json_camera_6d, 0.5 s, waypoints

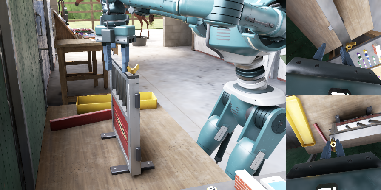R -125 -208 1198, 2 95 31, 26 30 -92, 17. L -77 -83 865, 2 96 30, 86 13 -49, 48. Base. Camera 552, -1 -95 -30
{"right": {"position": [-0.125, -0.208, 1.198], "rotation": [0.967, -0.096, 0.237, 0.255, 0.298, -0.920], "gripper": 0.017}, "left": {"position": [-0.077, -0.083, 0.865], "rotation": [0.508, -0.264, 0.820, 0.861, 0.135, -0.490], "gripper": 0.048}, "base": [0.000, 0.000, 0.000]}

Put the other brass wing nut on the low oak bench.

{"right": {"position": [-0.124, -0.209, 1.198], "rotation": [0.967, -0.095, 0.238, 0.256, 0.298, -0.920], "gripper": 0.000}, "left": {"position": [-0.039, -0.082, 0.859], "rotation": [0.508, -0.263, 0.820, 0.861, 0.136, -0.490], "gripper": 0.048}, "base": [0.000, 0.000, 0.000]}
